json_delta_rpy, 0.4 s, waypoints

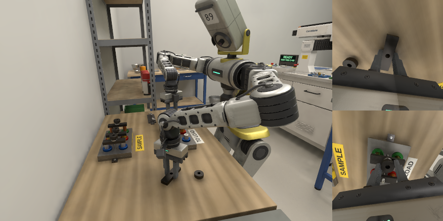R 328 -57 106, 0 0 -100, -91 -40 0, 33. L 405 298 14, 0 0 -100, 73 -68 0, 26. Base. Camera 494 814 440, -14 -93 -33, -99 17 -4

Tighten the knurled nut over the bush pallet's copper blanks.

{"right": {"position": {"x": 0.4, "y": 0.8, "z": 0.0}, "rotation": {"roll": 0.0, "pitch": 0.0, "yaw": 11.3}, "grip": 0.39}, "left": {"position": {"x": -0.1, "y": 0.3, "z": 0.0}, "grip": 0.01}, "base": {"forward": -0.1, "left": 0.0, "turn_left": 0.0}}
